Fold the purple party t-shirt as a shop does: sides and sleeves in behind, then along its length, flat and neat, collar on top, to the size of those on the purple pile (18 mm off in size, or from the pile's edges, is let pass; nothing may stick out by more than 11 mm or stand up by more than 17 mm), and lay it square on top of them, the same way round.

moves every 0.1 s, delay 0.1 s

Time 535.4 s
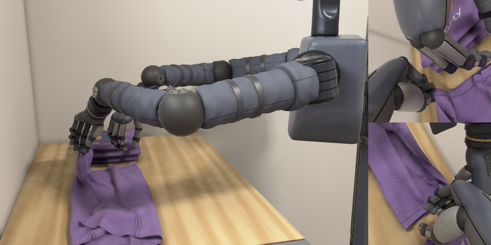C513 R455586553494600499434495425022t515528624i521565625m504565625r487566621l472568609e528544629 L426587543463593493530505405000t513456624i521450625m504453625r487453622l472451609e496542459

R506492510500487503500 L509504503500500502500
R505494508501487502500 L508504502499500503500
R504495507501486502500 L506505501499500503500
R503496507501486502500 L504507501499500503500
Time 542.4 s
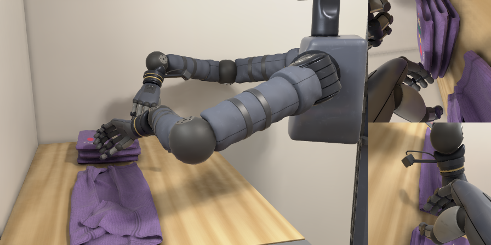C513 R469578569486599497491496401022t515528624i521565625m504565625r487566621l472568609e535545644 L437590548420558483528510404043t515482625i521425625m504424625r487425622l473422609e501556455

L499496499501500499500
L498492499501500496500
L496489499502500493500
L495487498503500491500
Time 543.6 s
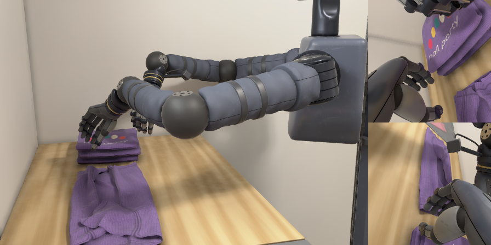C513 R469578569486599497491496401022t515528624i521565625m504565625r487566621l472568609e535545644 L430582545449586490534509406042t515482625i521425625m504424625r487425622l472422609e498543456

L491498498504498487500
L491499498504499487500
L491500497503499487500
L491501497503498487500
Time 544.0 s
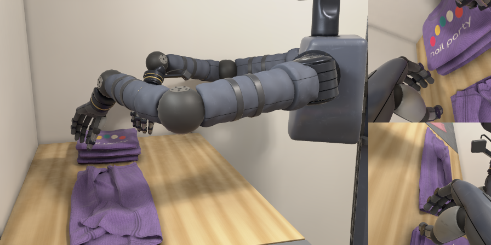C513 R469578569486599497491496401022t515528624i521565625m504565625r487566621l472568609e535545644 L427581544467594493538507408042t515482625i521425625m504424625r487425622l472422609e496541459

L492501498503499489500
L494501499502499491500
L495502498501499493500
L497501499501499495500
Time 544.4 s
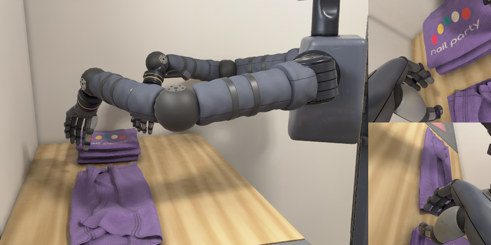C513 R469578569486599497491496401022t515528624i521565625m504565625r487566621l472568609e535545644 L424582543483598496540504409042t515482625i521425625m504424625r487425622l472422609e494541464

hold
L500500500
L500500500500500500500
hold
Rt500495500i500505500m500505500r500505500l500505500 Lt500499500r500502500l500502500
R498501496501499500500t500493500i500508500m500508500r500507500l500507500 L500501499t500494499i500502500m500501500
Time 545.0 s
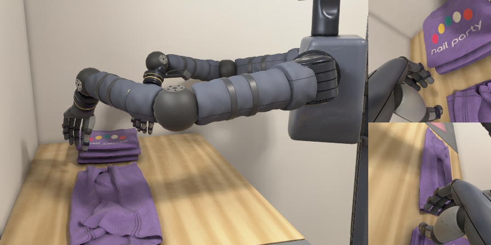C513 R469578569486599497491496401022t515528624i521565625m504565625r487566621l472568609e535545644 L424583543486599497541503409042t515482625i521425625m504424625r487425622l472422609e493541465

R495503491501498500500 L500501499500500501500t500498500m500503500l500502500
R491505485501497499500 L500502499500501502500t500495499i500502500m500502500
R488508481501497499500 L501503499499501502500t500501500
R485510476501496499500 L501504500499501502500
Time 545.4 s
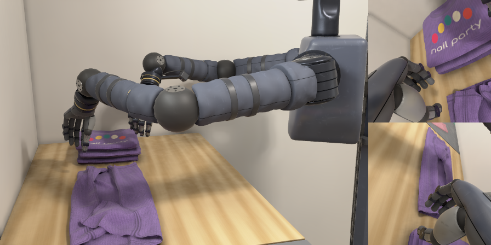C513 R467579566487599498493497400037t515521624i521573625m504573625r487573621l472575609e533545639 L424583543485599497540504409036t515478624i521427625m504427625r487426622l472424609e494542465

R484511474501495498500 L501504501499501502500i500499500
R485511476501495498500 L502504500499502502500
R487510480501495498500e490493468 L502503500499501502500
R491507486e493491477 L501502501500501502500e500499498
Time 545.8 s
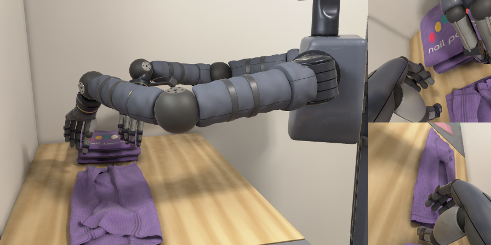C513 R461584555490599498500498400037t515521624i521573625m504573625r487573621l472575609e527545624 L424585543482598496538503408037t515479624i521427625m504427625r487426622l472424609e494542464

R494503492500498500500e496493486 L501501502
R497502497
R499501499
hold
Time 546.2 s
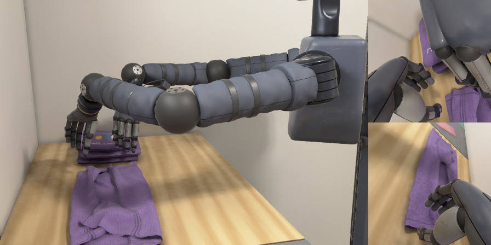C513 R458586551491600498504499400037t515521624i521573625m504573625r487573621l472575609e524542616 L424585543480598496537504407037t515479624i521427625m504427625r487426622l472424609e494542463

hold
hold
R501500502 L500500502 B500500501
R500500503 L500500503 B500500503
R500500503500501500500 L500500503 B500500506
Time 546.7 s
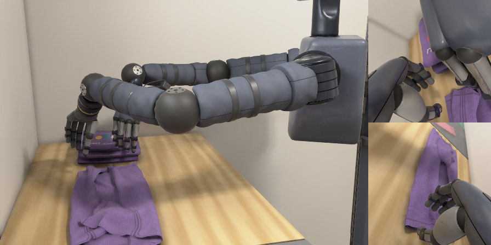C513 R458586551491600498504499400037t515521624i521573625m504573625r487573621l472575609e524542617 L424586544480598496538504407037t515479624i521427625m504427625r487426622l472424609e494542464

R500499503 L500500504500501500500 B500500509
R501499505500501500500 L501499506 B500500511
R501500507500501500500 L501499509500502500500 B500500513
R501500510500502500500 L500500512 B500500515
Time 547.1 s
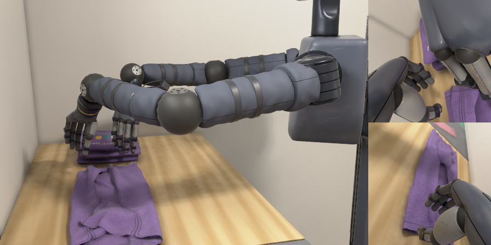C513 R458586549491600498505499400037t515521624i521573625m504573625r487573621l472575609e523542616 L425585541480598496539504408037t515479624i521427625m504427625r487426622l472424609e495542463

R501500513500503500500 L500500515500502500500 B500500516
R501500515500503500500 L500500518500503501500 B500500518
R501500516500503500500 L501499521500504501500 B500500519
R501500517500503500500 L500500521500503500500 B500500521
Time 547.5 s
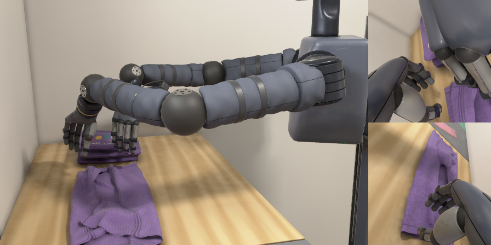C513 R458586547491600498507499400037t515521624i521573625m504573625r487573621l472575609e521543618 L424586539480598495540504408037t515479624i521427625m504427625r487426622l472424609e497543462

R501500519500504500500 L500500523500504500500 B500500522
R501500521500504500500 L500499525500504500500 B500500523
R502500522500504500500e505498521 L501499527500504500500 B500500523
R502500522500504499500 L501499528500504500500 B500500524
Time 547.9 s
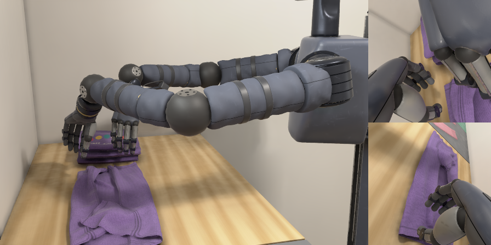C513 R458586546491600498508499400037t515521624i521573625m504573625r487573621l472575609e517544620 L424586537480598495541504409037t515479624i521427625m504427625r487426622l472424609e500543463

R501499523500505500500 L500500528500505500500 B500500524
R501500523500505500500 L500500528500505500500e493497523 B500500524
R501500524500505500500 L500500529500505500500e494497523 B500500523
R502500524500504500500 L500499530500504501500e494498523 B500500522
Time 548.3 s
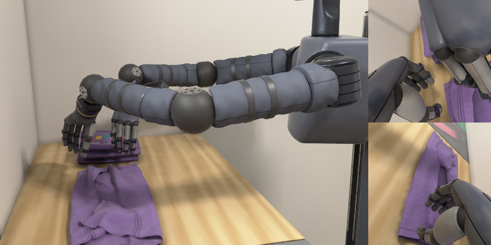C513 R458586545491600498508499400037t515521624i521573625m504573625r487573621l472575609e514544623 L425585536480598495541503409037t515479624i521427625m504427625r487426622l472424609e502543465

R502500524500504500500 L500500529500504501500 B500500522
R502500523500504500500 L500500527500504500500 B500500521
R501499521500504500500 L500500526500504500500 B500500520
R501499520500504499500 L500500526500504500500 B500500518
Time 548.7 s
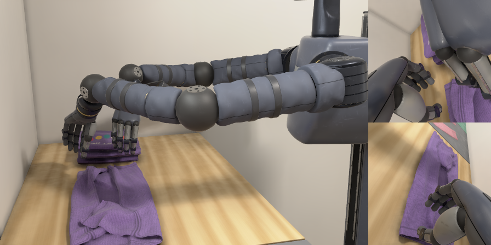C513 R458586546491600498508499400037t515521624i521573625m504573625r487573621l472575609e512544626 L424586537480598495541504409037t515479624i521427625m504427625r487426622l472424609e505542469

R501500520500504499500 L500500524500504500500 B500500516
R501500519500504500500 L501499523500504500500 B500500514
R501500517500504500500e506498515 L501499521500504500500 B500500513
R501500514500503500500e505496513 L500499518 B500500511
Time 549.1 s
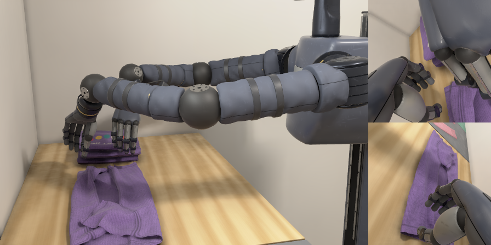C513 R458586547491600498506498400037t515521624i521573625m504573625r487573621l472575609e511545629 L425585539480598495540503408037t515479624i521427625m504427625r487426622l472424609e506542473

R501500512500502500500 L500500515500502501500 B500500508
R501500511500502500500 L500500513500502501500 B500500506
R500499509500502500500 L500500511500502500500
R500499507 L500500508 B500500502
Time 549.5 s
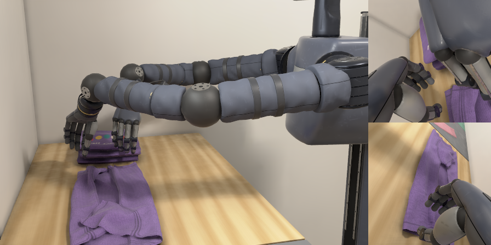C513 R458586549491600498505499400037t515521624i521573625m504573625r487573621l472575609e510544632 L424585541480598495539504408037t515479624i521427625m504427625r487426622l472424609e507542477

R501500505500501500500 L500500507500501500500
R501500504 L500500504
L501500503
R500500501
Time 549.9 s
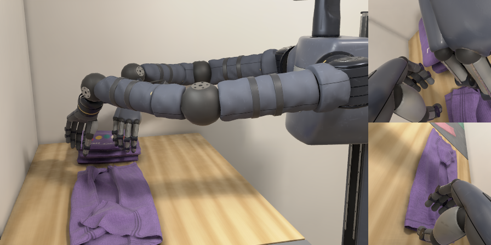C513 R458586551491600498504498400037t515521624i521573625m504573625r487573621l472575609e511544633 L424586543480598495538503408037t515479624i521427625m504427625r487426622l472424609e507542480

R500500501 L500500501500501500500
hold
hold
hold
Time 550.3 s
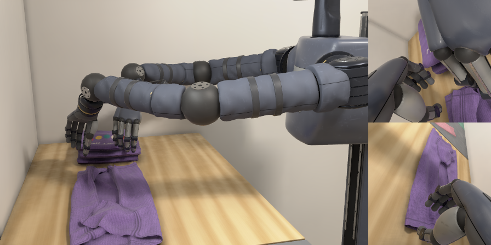C513 R458586551491600498504498400037t515521624i521573625m504573625r487573621l472575609e511544634 L424586544480598496537503407037t515479624i521427625m504427625r487426622l472424609e507542480

hold
R500502500 L500502499
R499504500499500499500 L500505499499500500500
R498507500498499498500 L499508499498500500500
R498510499497499498500 L499510499498501499500
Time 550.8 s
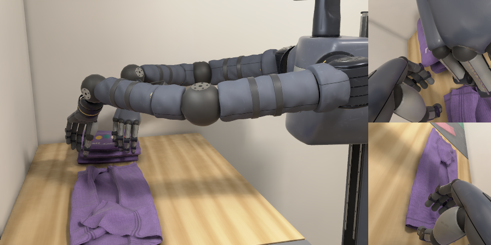C513 R458587551492600497504498400037t515521624i521573625m504573625r487573621l472575609e511545634 L424587543480598495537503407037t515479624i521427625m504427625r487426622l472424609e507543480

R499513500497499498500 L499513499497501499500
R499513500497499497500 L499514499497501500500
R499514500497498497500 L500514499497501500500
R499514500497499498500 L500514499
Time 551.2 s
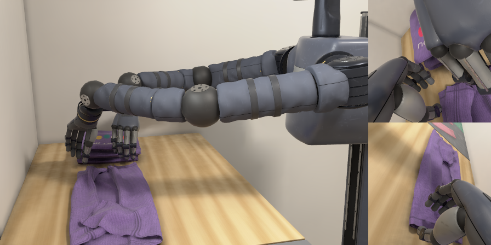C513 R457592551497600493506493400037t515521624i521573625m504573625r487573621l472575609e511549633 L424593543480598491536499407037t515479624i521427625m504427625r487426622l472424609e507544484

R500514500498499499500 L500513501499501499500
R500511500498499499500 L500511501
R500508500 L501507501499500500500
R500505500 L500505500
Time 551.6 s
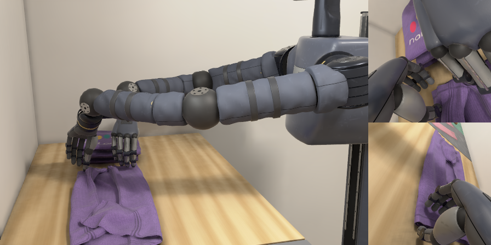C513 R457598551499599489507489401037t515521624i521573625m504573625r487573621l472575609e512553631 L424598543481598490535497406037t515479624i521427625m504427625r487426622l472424609e508546486

hold
hold
L501499500500501500500
hold
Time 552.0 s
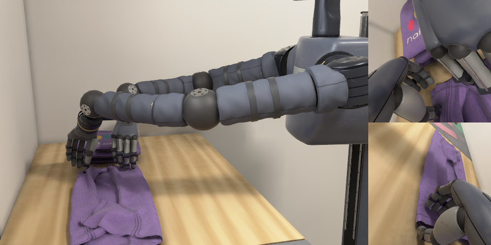C513 R457599551499599489507489401037t515521624i521573625m504573625r487573621l472575609e512554631 L424599543481598489535496406037t515479624i521427625m504427625r487426622l472424609e508547487

hold
R500500500 L500500500
R500501501 L500501500
R500502500 L500502500
R500502500
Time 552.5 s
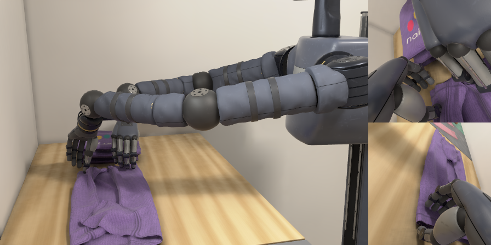C513 R457599551499599489507489401037t515521624i521573625m504573625r487573621l472575609e512554631 L424599543481598489534496406037t515479624i521427625m504427625r487426622l472424609e508547487

L500501500
R501502500 L500502500
R501503500 L500503500
R500502500 L500503500
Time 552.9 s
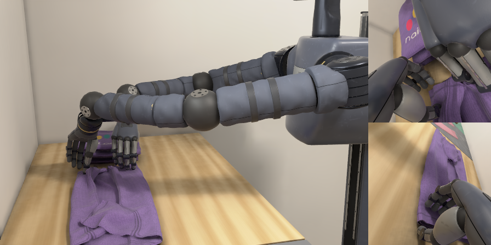C513 R457600551499599489507489401037t515521624i521573625m504573625r487573621l472575609e512554631 L424600543481598489534496406037t515479624i521427625m504427625r487426622l472424609e508547487

hold
R500502500t500499500 L500502500
L500502500
hold
Rt499499501
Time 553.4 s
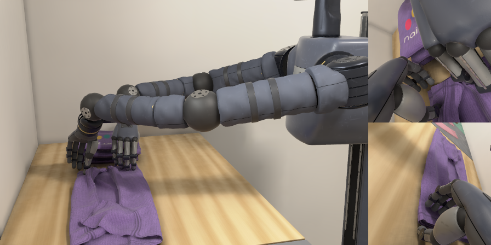C513 R457600551499599489507490401037t515521624i521573625m504573625r487573621l472575609e512554631 L424601543481598489534496406037t515479624i521427625m504427625r487426622l472424609e508548487

Rt499498501
hold
Rt500503500i500497500m500496500r500496500l500496500 Lt500497500i500503500m500504500r500504500l500504500
Rt500505500i500496500r500495500l500495500 Lt500496500i500504500m500505500r500505500l500505500
Ri500496500m500496500r500495500l500495500 Lt500496500m500505500r500505500l500505500
Rt500505500i500496500m500495500r500495500l500495500 L500502499t500496500i500504500m500505500r500505500l500505500
Rt500505499i500496500r500495500l500495500 Lt500497500i500504500m500505500r500505500l500505500
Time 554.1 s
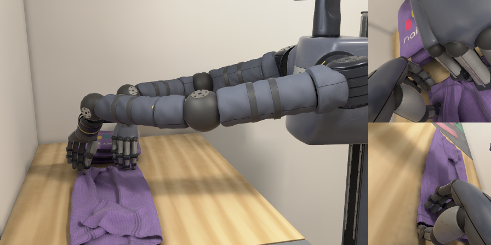C513 R457600551498599490507490401031t515524625i521570625m504570625r487569621l472570609e512554631 L424601543481598489534497406030t515476624i521429625m504431625r487431622l472429609e508548487

Rt500505500i500496500m500495500r500495500l500495500 Lt500497500i500504500m500505500r500505500l500505500
Rt500505500i500496500m500495500r500495500l500494500 Lt500496500i500504500m500505500r500505500l500506500
R500503499t500504500i500496500m500495500r500495500l500494500 Lt500496500i500505500m500505500r500505500l500506500
Rt500505500i500496500m500495500r500495500l500494500 L500503499t500496500i500505500m500505500r500505500l500506500
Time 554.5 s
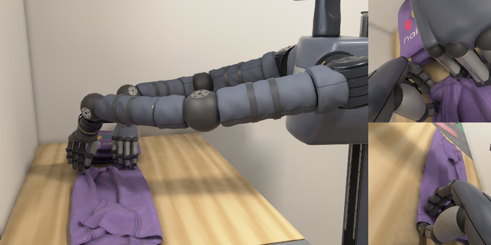C513 R457600551498599489507490401021t515528625i521565625m504564625r487562621l472564609e512554631 L424601543481598489534497406022t515472624i521433625m504438625r487438622l472436609e508548487

Rt500506500i500495500m500495500r500495500l500494500 Lt500496500i500505500m500505500r500505500l501506500
R500503500t500506500i500495500m500495500r500495500l501494500 Lt500496500i501506500m500505500r500505500l501506500
Rt500506500i500495500m500495500r500495500l501494500 Lt500495500i501506500m500505500r500505500l500506500
Rt500507500i500495500m500494500r500495500l500494500 L499504498t500495500i500507500m500505500r500505500l500506500
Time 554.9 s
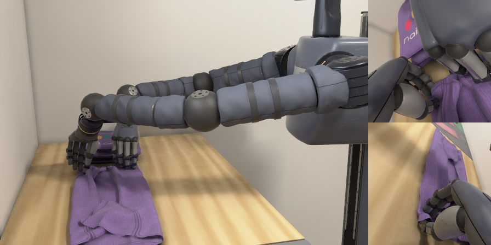C513 R457600551498599489507490401011t515533625i521560626m504558626r487556622l472556609e512554631 L424600543481598490534497406012t515468624i521437626m504444625r487444622l473444610e508548487

Rt500508500i500494500m500494500r500495500l500495500 Lt500495500i500507500m500506500r500505500l500505500
Rt500509499i500493499m500494499r500495500 Lt500494500i500508499m500506500r500506500
Rt500511499i500492499m500493499r500496500 L499504498t500494500i500509499
Rt501506498m500493499 Lt500493499i500509498
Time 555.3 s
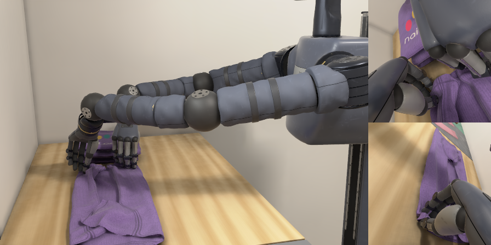C513 R457600551498599489507489401003t514536626i521556626m504553626r487549622l472549610e512554631 L424600543481598490534497406001t515463625i521443627m504451626r487451622l472450610e508548488

Rt502519493i499490496m501495497 L500503498t500491499i500509498
Rt503535487i498482493m501489495 Lt502484495i499510497m501506497
Rt505544481i497478490m502487494 L499503498t504471488i498514494m501509495
Lt505462481i497520491m502512493
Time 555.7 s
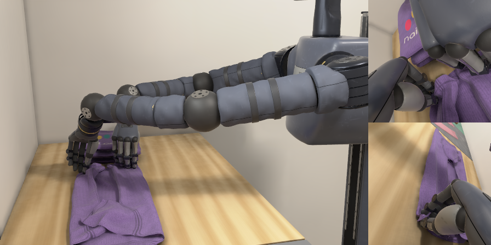C513 R457600551498599489507489401000t514537626i523553626m503551626r487547622l472549610e512554631 L424601543481598489534497406000t514462626i522448626m503450627r487453622l472451610e508548487

Rt505543480
Ri496478490
Lt506465482
L500504499
R499503500
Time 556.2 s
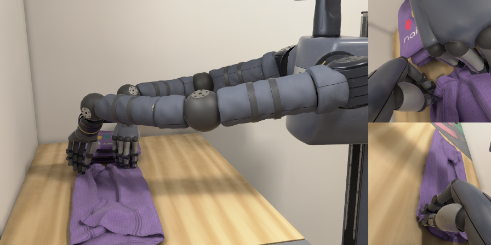C513 R457600551498599489507489401000t513539626i522553626m501551627r487547622l472549610e512554631 L424601543481598489534497406000t513459625i522448626m502451626r487453622l472451610e508548487

hold
R500504500
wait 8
R499502501 L499502499
R500500500 L499500499
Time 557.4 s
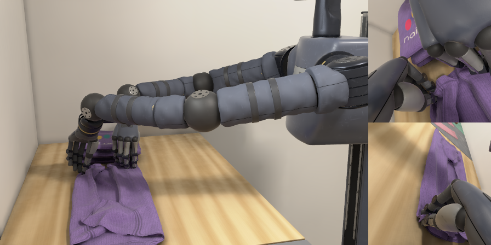C513 R457600551498599489507489401000t513539626i522553626m501551627r487547622l472549610e512554631 L424601543481598489534497406000t513459625i522448626m502451626r487453622l472451610e508548487

R500498500501500499500 L499497499501500500500
R500495500502499500500 L499493499
R500492499502499500500 L499489499t505472487i497516493m503509495
R501489499502500500500 L499487500502500500500t503480492i498512495m503507496
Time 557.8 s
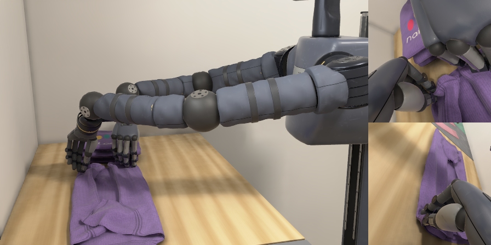C513 R457598551499600491508491401000t513540626i522553626m501551627r487547622l472549610e512553631 L424599543481598490534497406000t513459625i522448626m502451626r487453622l472451610e508547486

R501488500503500501500 L500488500503499501500t504482494i499511496m503507497
R501489500503500502500 L500489499504500501500
R501489499503500502500 L499489497504500501500t503482493m501508496
R501488498502500502500 L499489498504500501500
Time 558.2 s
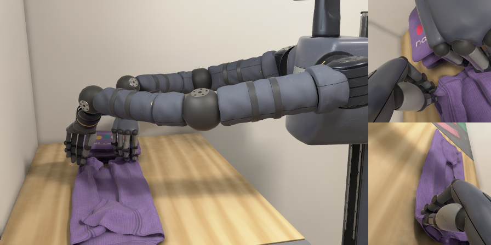C513 R457594551497600495508495400000t513541626i522553626m501551627r487547622l472549610e511550631 L423593542480598495535502406000t514459625i521447626m504450627r487453622l472451610e508546484

R501489499502500502500 L500490499503500501500
R501491500502500502500 L500491499503500500500
R501494500 L500493499
R501496499501500500500 L500496499501500500500
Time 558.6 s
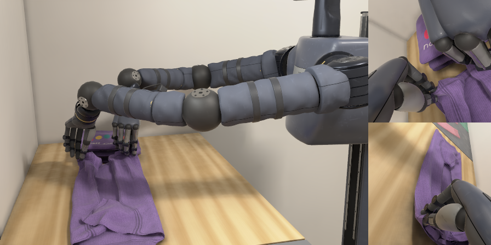C513 R458589550494600498508498400000t513541626i522553626m501551627r487547622l472549610e510547631 L423589542479598499535507406000t514460625i521448626m504450627r487453622l472451610e508546481

hold
hold
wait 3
R501498500 L500498500501500500500
R502495500501500501500 L499495499502500501500
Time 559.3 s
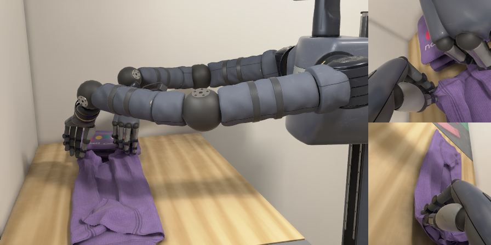C513 R458589550494600498508499400000t513541626i522553626m501551627r487547622l472549610e510547631 L423589542479598500535507406000t514460625i521448626m504450627r487453622l472451610e508546480

R503492500 L499493498502501501500
R503491499501500501500 L499491498503501501500
R503489499501500502500 L498489498504501501500
R504488499502499502500 L497487497505501501500
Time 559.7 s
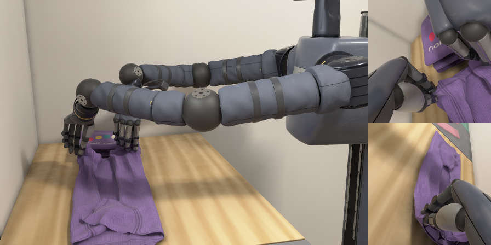C513 R459586550493600500508500400000t513541626i522553626m501551627r487547622l472549610e510545631 L423586541478597503534511406000t514460625i521448626m504450627r487453622l472451610e508545479

R504487498502499502500e499489501 L498487496505501501500
R504487498e498488500 L498487497504501501500
R504487498502500501500 L498487497504501501500
R503487499502499501500 L498487498504500501500
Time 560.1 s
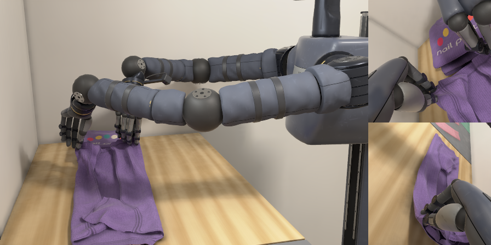C513 R460580550490599502509503400000t513541626i522553626m501551627r487547622l472549610e510541632 L421581540477597510532517407000t514460625i521448626m504450627r487453622l472451610e508545477

R503487498502499501500 L499487497504500501500
R503487498502499501500 L499487497503501501500
R503488498 L499488497503501501500
R502490499501500500500 L499490498503500501500
